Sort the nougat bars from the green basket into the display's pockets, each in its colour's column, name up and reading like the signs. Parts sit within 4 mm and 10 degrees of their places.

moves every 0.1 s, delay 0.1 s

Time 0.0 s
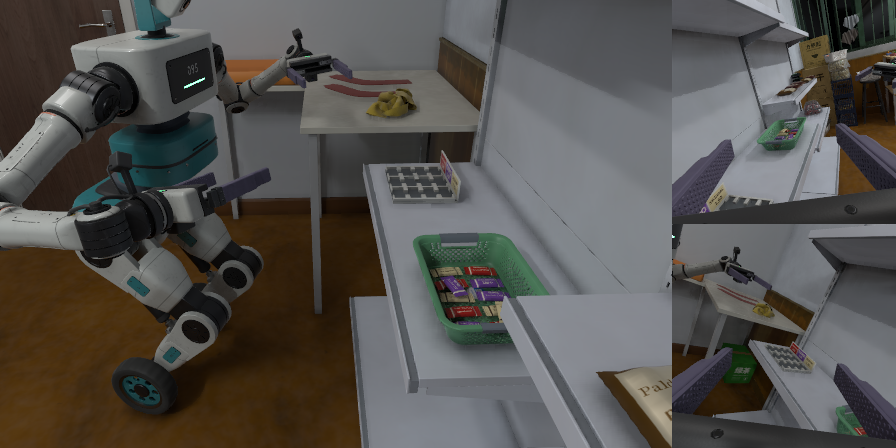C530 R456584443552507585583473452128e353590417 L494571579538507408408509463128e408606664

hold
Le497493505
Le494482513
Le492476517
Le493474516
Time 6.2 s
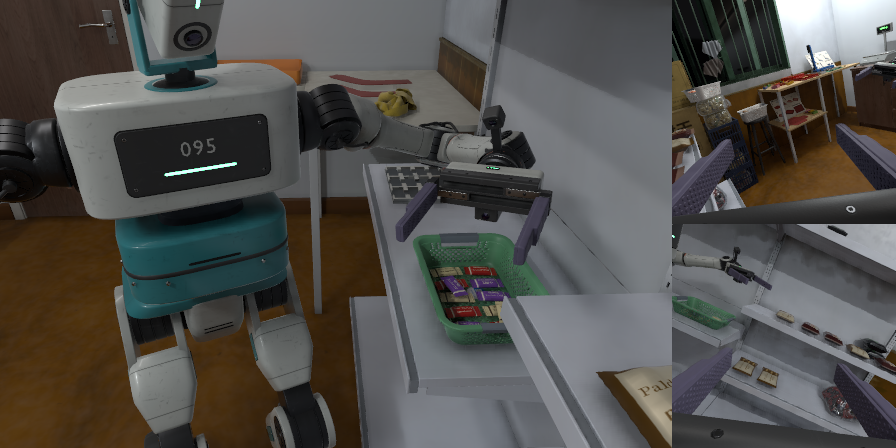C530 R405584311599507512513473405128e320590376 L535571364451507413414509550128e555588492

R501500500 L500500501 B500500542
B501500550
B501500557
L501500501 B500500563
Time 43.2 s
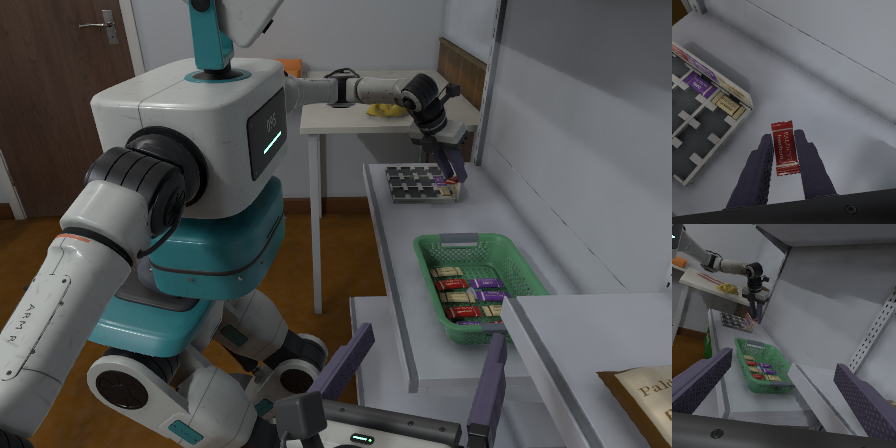C530 R524584340544507589587473459128e424590305 L574617516545585528570486430027e503573556

L497501552499483498500
L497503552499483498500
L498505552499483497500
L499508552499483497500
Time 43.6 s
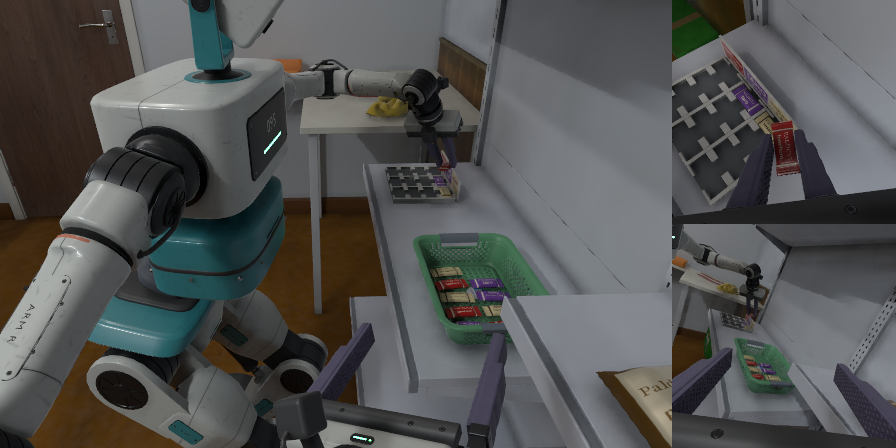C530 R524584340544507589587473459128e424590305 L573618539539584538586482451027e492569563

L500510552499483497500
L500512551499483498500
L500513550500483498500
L500513550500483497500
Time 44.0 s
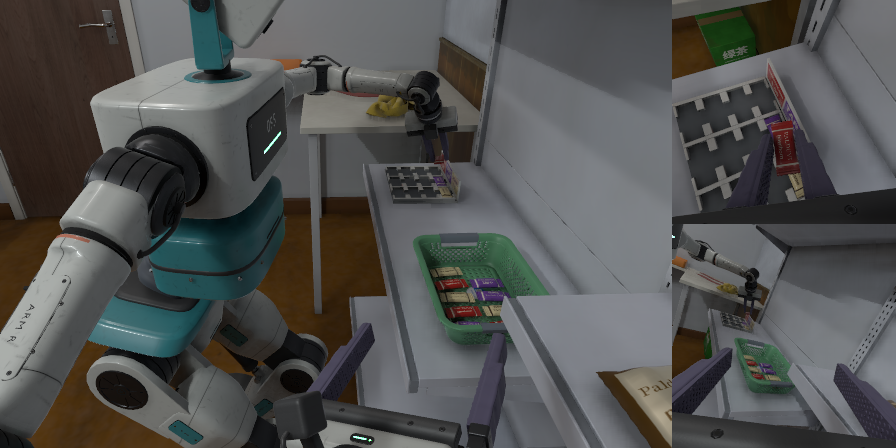C530 R524584340544507589587473459128e424590305 L573623562531584546595478476027e486566566

L501514550500484497500
L501515546500486497500
L502518533501491498500
L503518520501495499500
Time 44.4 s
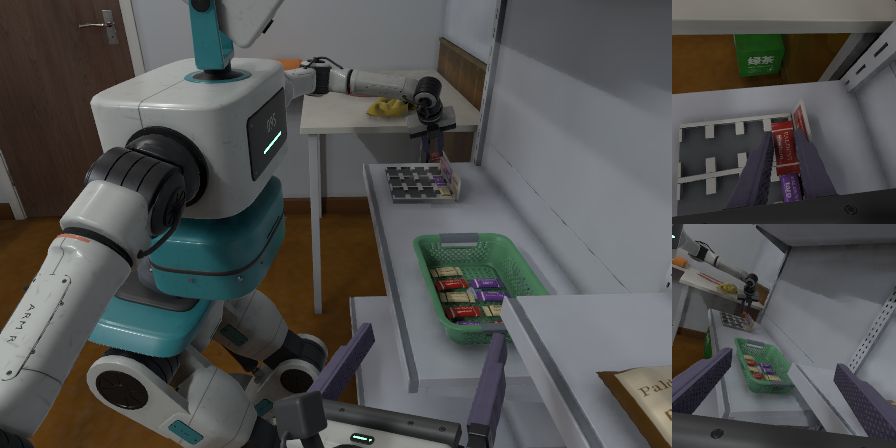C530 R524584340544507589587473459128e424590305 L574629584523583551597475498027e485567566

L503511509
hold
L500500499
hold
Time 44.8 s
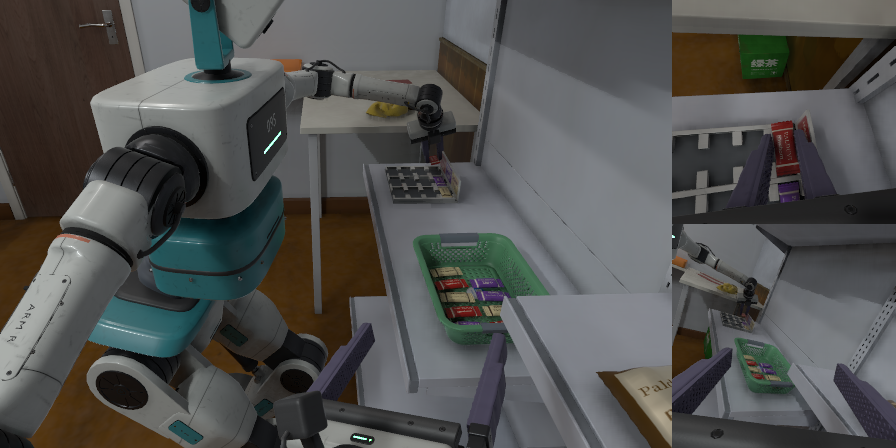C530 R524584340544507589587473459128e424590305 L575633587522582553597474501027e487569565

L500501500
L502507499
L503514499499500500500
L503515500
L501512500
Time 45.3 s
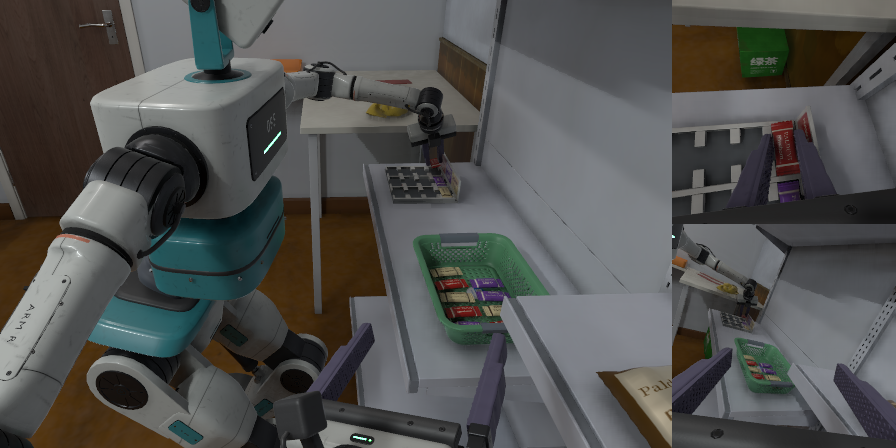C530 R524584340544507589587473459128e424590305 L575637587522583552597474501027e488570565

L501509500
L500507500500500500514
L499503500500500500505
hold
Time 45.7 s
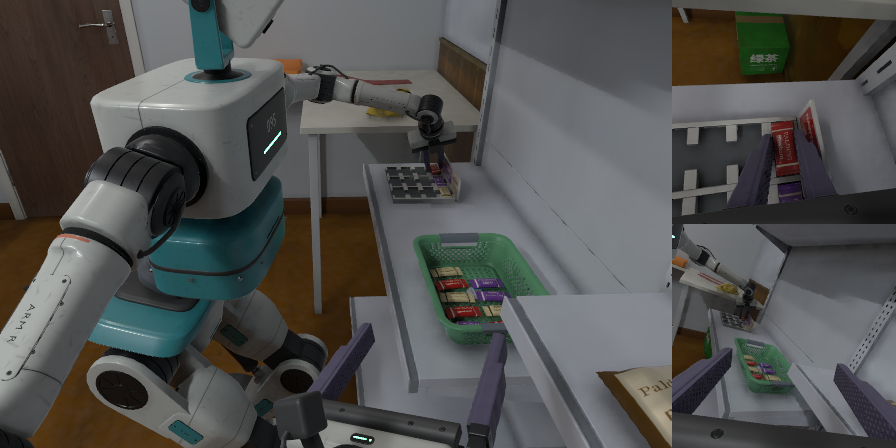C530 R524584340544507589587473459128e424590305 L576641587521583552597474501027e488572564

L499500500
hold
L500500500
hold
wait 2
